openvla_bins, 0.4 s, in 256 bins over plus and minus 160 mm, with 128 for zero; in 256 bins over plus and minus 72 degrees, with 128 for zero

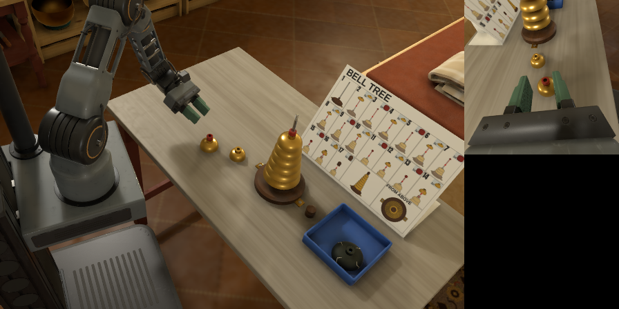R -97 -122 1290, 70 71 0, -58 57 -58, 36. Base. Camera 1734, 8 -67 -74

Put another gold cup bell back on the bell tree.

115 135 147 128 128 128 97 128 128 128
